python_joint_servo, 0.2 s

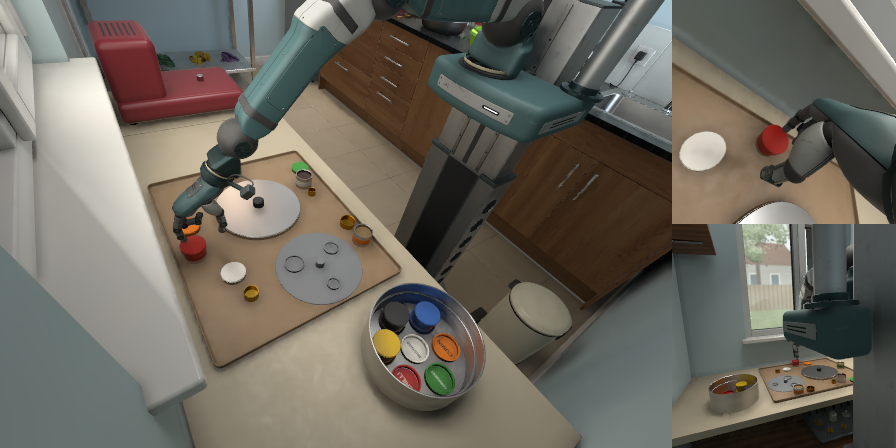R joints 8 78 63 6 3, 747 -79 78, -6 4 -100, 98 -18 -7, 43, tips 15 8 124, 16 89 126, 6 43 74. Torso joints 827. Base. Camera 815 434 626, -46 -53 -71, -83 54 14
arm.servo_j([0.139, 1.360, 1.100, 0.105, 0.048])
arm.gripper.move(0.043)
arm.move_thumb(0.015, 0.008, 0.124)
arm.move_index(0.016, 0.089, 0.126)
arm.move_middle(0.006, 0.043, 0.074)
torso.move(0.827)
base.move(0.000, 0.000, 0.000)

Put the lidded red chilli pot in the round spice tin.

arm.servo_j([0.138, 1.418, 0.994, 0.092, 0.005])
arm.gripper.move(0.042)
arm.move_index(0.015, 0.086, 0.126)
